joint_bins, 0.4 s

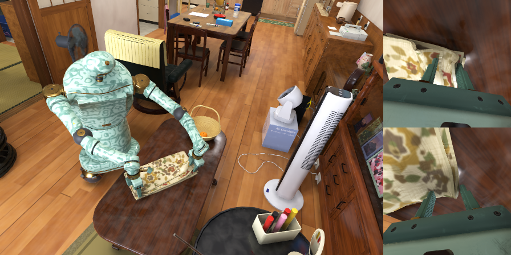R joints 100 -13 -86 35 93 -85 -22, 706 64 506, 11 5 -99, 99 12 12, 56. L joints 81 43 -47 57 103 -116 -41, 653 430 502, -17 -6 -98, 98 10 -17, 40. Torso joints 12. Camera 1501 -81 1598, -69 38 -62, 42 90 9

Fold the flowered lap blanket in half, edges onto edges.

131 132 129 137 130 122 135 129 130 131 128 133 133 122 134 93 128
